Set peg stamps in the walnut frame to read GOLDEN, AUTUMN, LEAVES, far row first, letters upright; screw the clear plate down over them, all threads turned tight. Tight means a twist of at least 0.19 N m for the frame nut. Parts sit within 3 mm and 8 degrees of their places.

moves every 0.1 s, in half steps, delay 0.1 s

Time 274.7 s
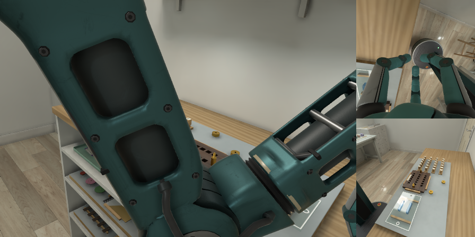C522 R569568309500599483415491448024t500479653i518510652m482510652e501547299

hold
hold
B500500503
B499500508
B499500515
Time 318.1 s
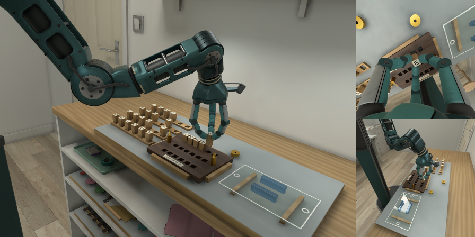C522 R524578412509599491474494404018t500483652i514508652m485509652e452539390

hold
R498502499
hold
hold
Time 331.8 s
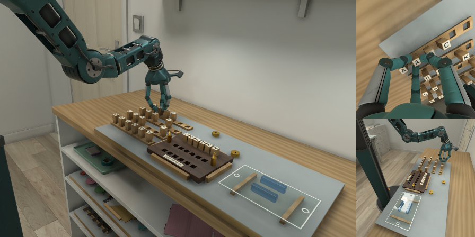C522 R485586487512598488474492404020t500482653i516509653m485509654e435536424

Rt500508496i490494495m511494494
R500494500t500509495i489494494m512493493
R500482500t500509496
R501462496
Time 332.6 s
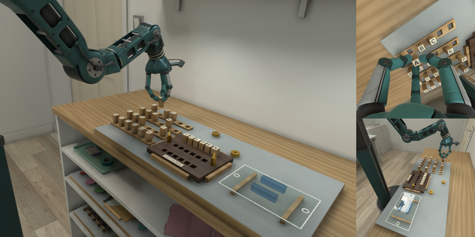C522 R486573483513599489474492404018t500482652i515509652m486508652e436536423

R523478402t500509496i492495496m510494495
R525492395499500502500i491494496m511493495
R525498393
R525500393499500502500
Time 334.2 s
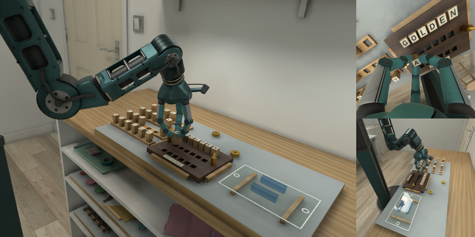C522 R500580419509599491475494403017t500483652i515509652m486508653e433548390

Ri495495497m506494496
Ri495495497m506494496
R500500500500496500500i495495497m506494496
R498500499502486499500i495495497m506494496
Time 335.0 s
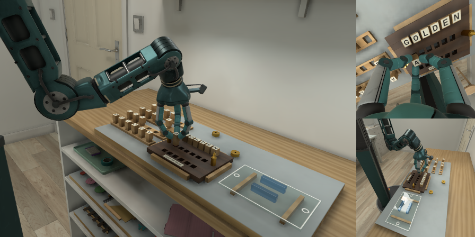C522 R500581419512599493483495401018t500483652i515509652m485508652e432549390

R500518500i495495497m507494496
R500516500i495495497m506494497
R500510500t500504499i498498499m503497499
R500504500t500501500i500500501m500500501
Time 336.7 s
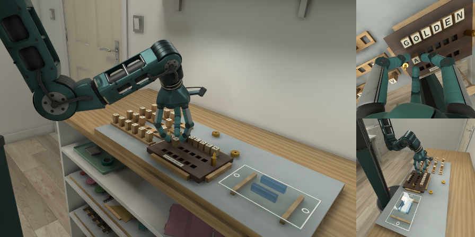C522 R500582419512599493483495402029t500477653i519511652m480511653e431549390

R439472538498504499500t500505498i495497498m506496497
R423486548496506499500t500501500i499500500m501499500
R414496552496508499500t500503499i497498499m504498499
R419508549498508499500t500505498i494496497m506496497
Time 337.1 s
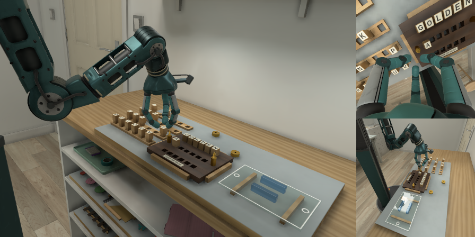C522 R488576426512599491480494402022t500481651i517510651m484509651e425550391

R431516542498506499500t500499501i501501501m499501501
R452522528498506499500
R475526513
R492520506500502500500
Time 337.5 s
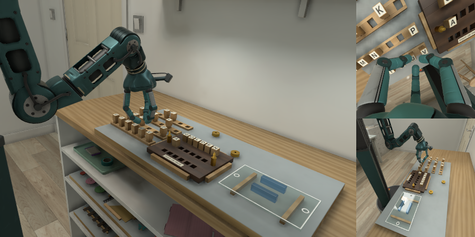C522 R474579435513598488475492403021t500481652i516509651m484509651e416552390

R499510502
hold
R500500500500500500500
hold
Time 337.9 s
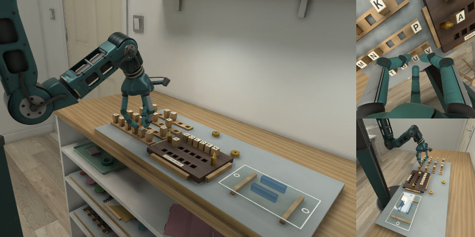C522 R473581436513598488474492404025t500479653i518510652m482510652e414552389

R500506500
R500516500499500502500
R500522500
R502520501
R502512501
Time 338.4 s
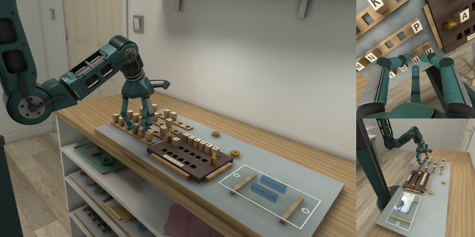C522 R473584436512599488474491404025t500479653i518510652m482510652e414552389

hold
hold
Rt500503500i498499500m502499500
Rt500506500i496498500m504498500
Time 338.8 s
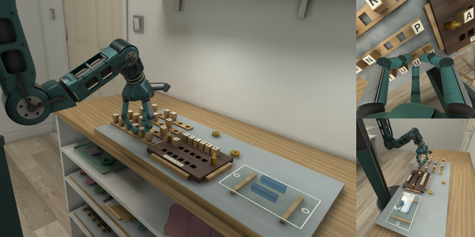C522 R473586436512599488474491404025t500479653i518510652m482510652e413552388

hold
Rt500501500i496498500m501500500
Rt500503498i497498498m504497498
Rt500507496i493496496m509495495
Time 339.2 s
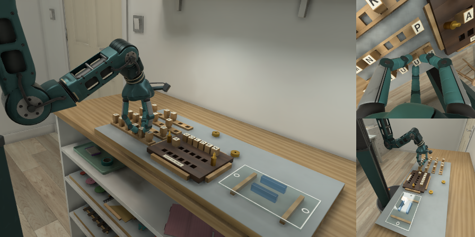C522 R473586436512599488474491404020t500483653i516509653m484509653e413552388

R500498500
R500486500
R500472500
R507452496
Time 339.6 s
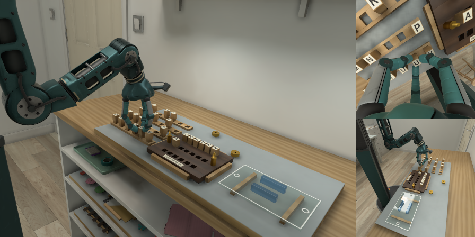C522 R473585436512599488474491404018t500483652i515509652m484509652e414552389

R519436487
R541440473501500502500
R564454459i493496496m509495495
R583474445501500502500i494497497m508495496
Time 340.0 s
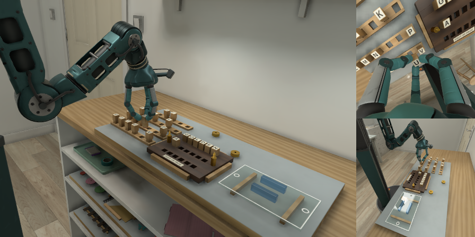C522 R477573433512599489474492404018t500484652i515509652m484509652e420551392

R591490439501498502500
R591504439501498502500
R585514446502500501500
R559530461502500501500
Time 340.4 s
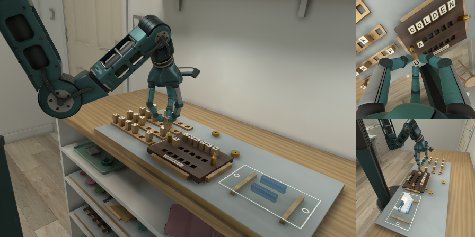C522 R496570421510599490475493403018t500483652i515509651m484509652e433548392

R532542478t500507497i493496497m509494495
R511544493t500508497i491496496m511493495
R501536498t500507497i493496497m509494495
R498520499t500506498i494497498m508495497
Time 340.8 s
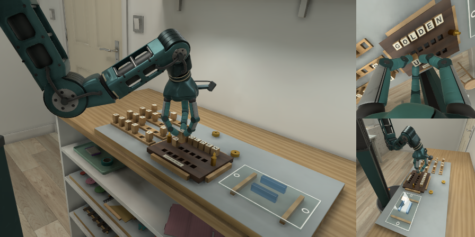C522 R504578415509599491475493403017t500484652i515508651m485509652e436547390

R500506500m508495496
Ri494497497m508495496
Rt500506497i494497497m508495496
hold
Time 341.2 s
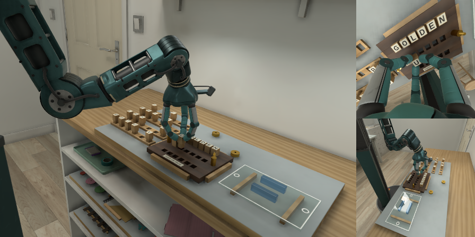C522 R504580415509599491475493403018t500483653i515509652m484509652e435547389

R499502502
R499504502500502500500
R499506502
R499508502500502500500
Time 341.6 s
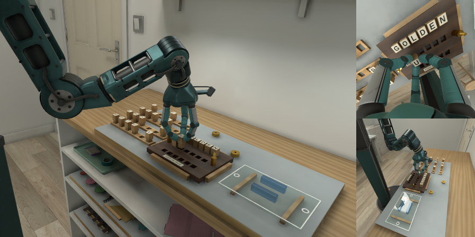C522 R504581415509599491475493403018t500483652i515509652m484509652e435547389

R500512500
R500516500
R500516500
R500514500t500504498i496498498m506496497
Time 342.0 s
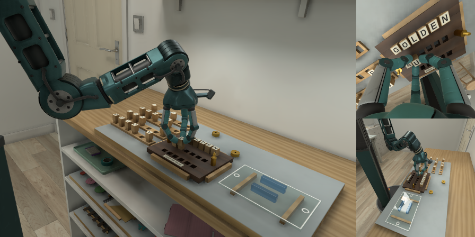C522 R504583415509599491474493404018t500483652i515509652m484509652e434548389

R500508500t500501499i499499499m502499499
Rt500499500i501500500m499500500
R500500500t500499500i501501500m499501500
Rt500498500i502501500m498501500
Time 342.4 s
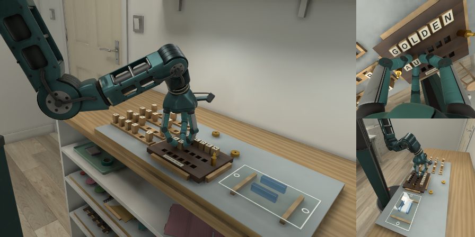C522 R504585415509599491474493404020t500482652i516509652m484509653e434548389

Rt500498500i502501500m498501500
Rt500496500i503502500m497502500
hold
Rt500497500
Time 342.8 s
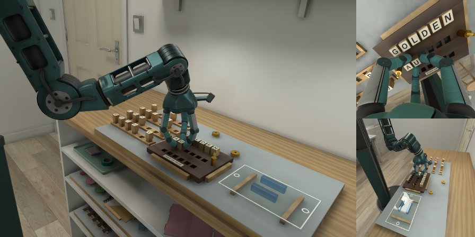C522 R504585415509599491474493404025t500480652i518510652m481511653e434548389

hold
R500498500
R500488500i501500501
R498476501
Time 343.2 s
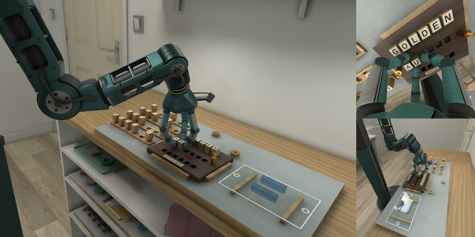C522 R504585415509599491474493404029t500477652i519511652m480512653e434548389

R489466509
R473460519t500502500i498499500m502499500
R449466537t500504499i495497498m505497498
R430480552499500498500t500502500i498499500m502499500
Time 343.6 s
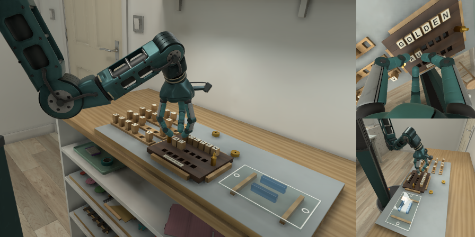C522 R501577418509599491474494404028t500478652i519511653m480511653e434548390

R420490560t500503499i496498498m504498498
R417496561498500499500t500500501i501501501m499500501
R417500561
R417502561498500499500
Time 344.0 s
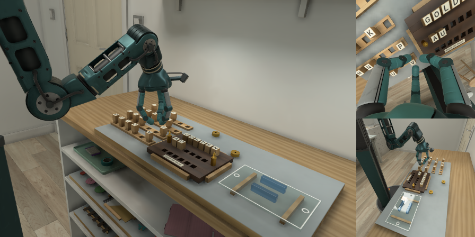C522 R484576431511599489474493404022t500480652i517510652m483510652e424550392

R417502561
R420504560
R428512554500500500500
R439520544
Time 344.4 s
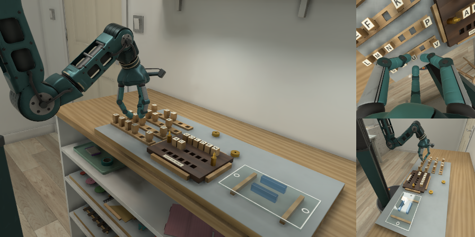C522 R466576444512599488474492404024t500480653i518510653m482510653e416552393

R462524528500500500500
R486524513
R497516503500500500500
hold
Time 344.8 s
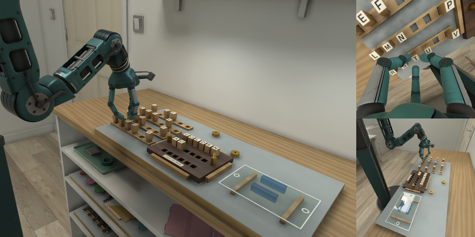C522 R460581449512599488474491404024t500480653i518510653m482510653e413552392

hold
R501510498500498500500
R501522498
R501524498
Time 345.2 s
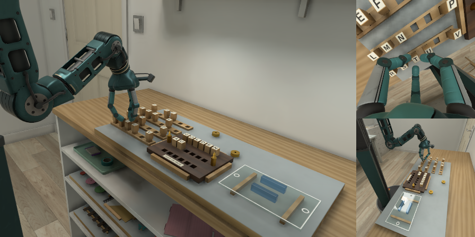C522 R460583449512598488474491404024t500480653i518510653m482510653e412552391

R500516500
R500508500
hold
hold
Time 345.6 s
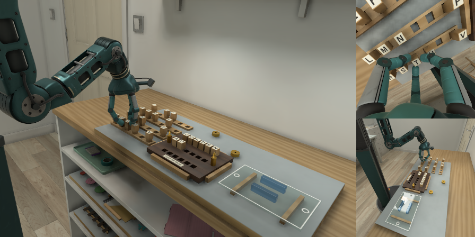C522 R460586449512598488474491404024t500480653i518510653m482510653e411552390

Rt500504500i497498500m503498500
Rt500506500i495497500m505497500
Rt500506500
Rt500502499i498499499m502499499
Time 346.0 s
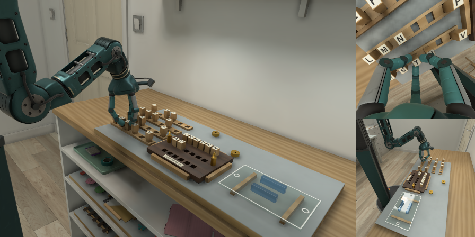C522 R460586449512599488474491404020t500483653i516509653m484509653e411552390

Rt500505497i494497496m506496496
Rt500508495i490494494m511494494
R500498500t500510495i488493494m512493493
R500486500i489494495
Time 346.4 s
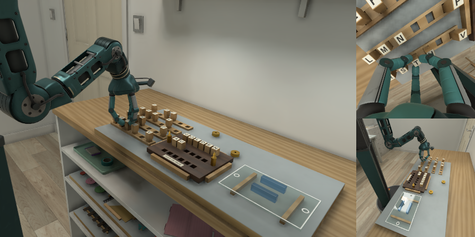C522 R460586449512598488474491404018t500484652i515509652m485509653e411552390

R502470499
R508450494
R518438489m511493494
R538442472
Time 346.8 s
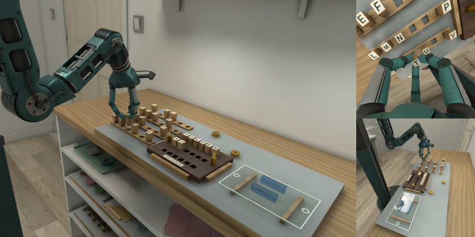C522 R461578448512599488474492404017t500484652i514508652m485509652e413552392

R562454454501500502500
R578472440
R586486434
R589496431500500500500
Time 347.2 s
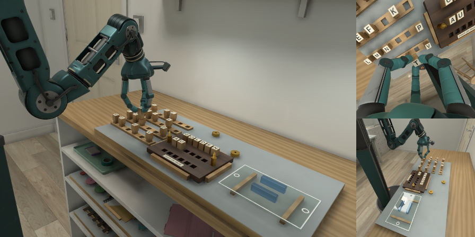C522 R474570437511599489475492404017t500484652i514508652m485509652e420551394

R589500431502498501500
R589500432
R589500432499500502500
R586506434
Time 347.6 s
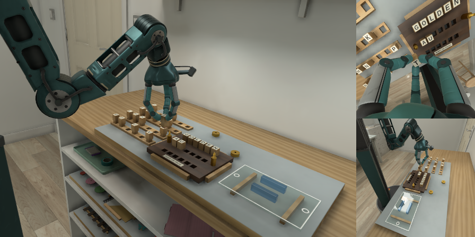C522 R493570423510599491476493403017t500484652i514508652m485509652e430549393

R580516440502500501500
R556532458
R530544477
R509544492
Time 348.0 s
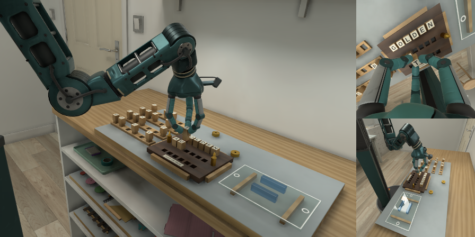C522 R508575412509599492475494403017t500484652i514508652m485509652e440545389

R501534498
R498518501
hold
R500500500i490495495m511492494
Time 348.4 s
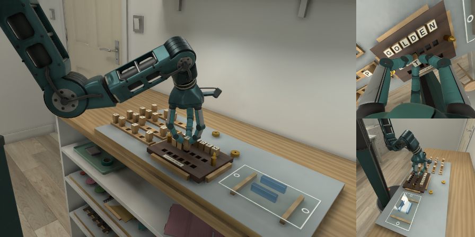C522 R508581411509599491475494403017t500484652i514508652m485509652e438546388

R500500500
hold
R500502500499506502500
R500504500499510502500
R502506501
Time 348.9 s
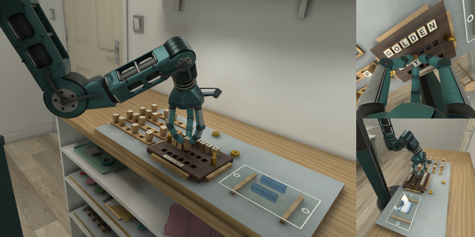C522 R508581411509599491474494404017t500484652i514508652m485509652e438546388

R500510500
R498514499i490496495m511492494
R498516499i490496495m511492494
R500516500i490496495m511492494
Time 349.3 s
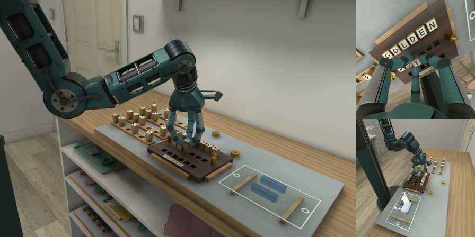C522 R508583411508599491471493404017t500484652i514508652m485509652e437547388

R500514500t500507497i493497497m508494496
R500508500t500502499i497499499m503498499
Rt500499500i501500500m499500500
Rt500499500i501501500
